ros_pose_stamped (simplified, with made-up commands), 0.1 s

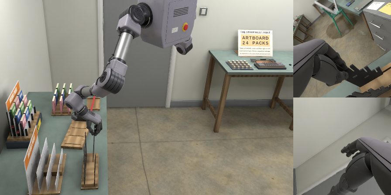R 537 -354 622, 55 -21 -80, 83 24 51, 96, tips 15 -12 123, 26 105 124, 5 106 125, -16 106 122, -40 102 103. L 87 437 197, 0 0 -100, 67 74 0, 0, tips 15 -39 124, 21 -53 125, 5 -53 125, -11 -48 122, -28 -49 109. Base. Camera -964 1237 1189, 57 -66 -50, -73 -68 6
right_pose: {position: {x: 0.5372, y: -0.3542, z: 0.6223}, orientation: {x: 0.608, y: 0.730, z: 0.101, w: 0.296}}
right_gripper: {position: 0.0960}
right_thumb: {thumb_x: 0.0150, thumb_y: -0.0121, thumb_z: 0.1231}
right_index: {index_x: 0.0259, index_y: 0.1055, index_z: 0.1244}
right_middle: {middle_x: 0.0050, middle_y: 0.1064, middle_z: 0.1253}
right_ring: {ring_x: -0.0161, ring_y: 0.1062, ring_z: 0.1217}
right_little: {little_x: -0.0397, little_y: 0.1020, little_z: 0.1032}
left_pose: {position: {x: 0.0867, y: 0.4366, z: 0.1974}, orientation: {x: -0.358, y: -0.934, z: 0.000, w: 0.001}}
left_gripper: {position: 0.0000}
left_thumb: {thumb_x: 0.0149, thumb_y: -0.0394, thumb_z: 0.1240}
left_index: {index_x: 0.0209, index_y: -0.0529, index_z: 0.1251}
left_middle: {middle_x: 0.0050, middle_y: -0.0533, middle_z: 0.1252}
left_ring: {ring_x: -0.0108, ring_y: -0.0478, ring_z: 0.1220}
left_little: {little_x: -0.0285, little_y: -0.0491, little_z: 0.1093}
base: {forward: 0.0000, left: 0.0000, turn_left: 0.000}

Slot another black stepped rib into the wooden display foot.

right_pose: {position: {x: 0.5373, y: -0.3539, z: 0.6223}, orientation: {x: 0.608, y: 0.730, z: 0.101, w: 0.296}}
right_thumb: {thumb_x: 0.0150, thumb_y: -0.0120, thumb_z: 0.1231}
right_index: {index_x: 0.0259, index_y: 0.1054, index_z: 0.1244}
right_ring: {ring_x: -0.0161, ring_y: 0.1062, ring_z: 0.1218}
left_pose: {position: {x: 0.1015, y: 0.4296, z: 0.2014}, orientation: {x: -0.324, y: -0.946, z: 0.000, w: 0.001}}
left_thumb: {thumb_x: 0.0161, thumb_y: -0.0485, thumb_z: 0.1208}
left_index: {index_x: 0.0200, index_y: -0.0465, index_z: 0.1225}
left_middle: {middle_x: 0.0050, middle_y: -0.0498, middle_z: 0.1231}
left_ring: {ring_x: -0.0113, ring_y: -0.0484, ring_z: 0.1220}
left_little: {little_x: -0.0291, little_y: -0.0496, little_z: 0.1092}
base: {forward: 0.0000, left: 0.0002, turn_left: 0.000}
